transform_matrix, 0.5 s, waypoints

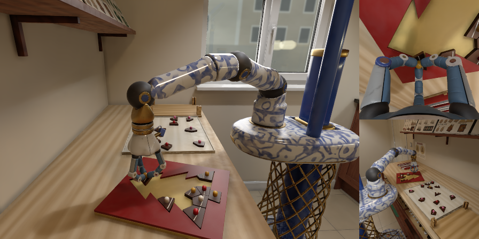R 588 350 62, -1 0 -100, -46 89 1, 9, tips 0 -13 132, 11 6 132, -12 6 132. Base. Camera 525 908 435, -6 -95 -32, -100 6 2
matrix: -0.890 -0.455 -0.013 0.588 -0.455 0.890 0.002 0.350 0.011 0.007 -1.000 0.062; gripper: 0.009; thumb: 0.000 -0.013 0.132; index: 0.011 0.006 0.132; middle: -0.012 0.006 0.132
base: 0.000 0.000 0.000

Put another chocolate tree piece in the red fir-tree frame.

matrix: -0.883 -0.470 -0.008 0.592 -0.470 0.883 0.011 0.357 0.002 0.014 -1.000 0.051; gripper: 0.000; thumb: 0.000 -0.010 0.130; index: 0.007 0.004 0.130; middle: -0.007 0.002 0.129
